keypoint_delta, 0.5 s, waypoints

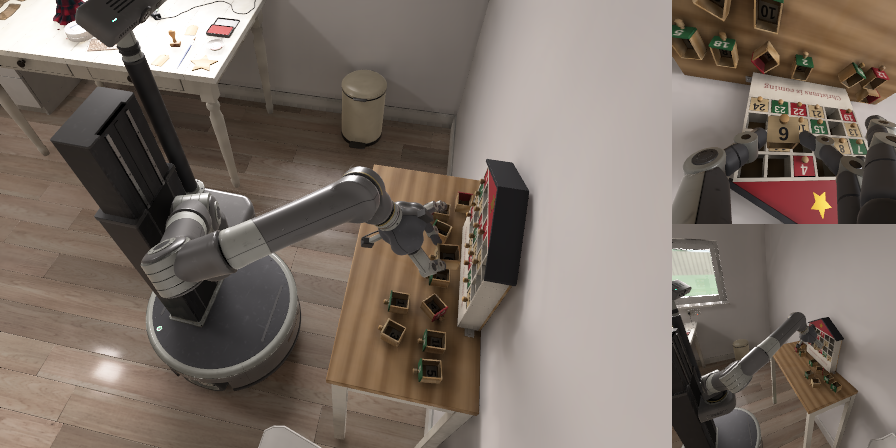R 221 821 512, 66 75 3, 1 -5 100, 41, tips 0 -34 176, 30 110 169, 0 30 178, -30 109 169. Base. Camera 1050, 0 81 58, 100 1 0

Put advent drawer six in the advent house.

R529461454501497514501499484t500503499i500500500m500494499r500500500 B500500500
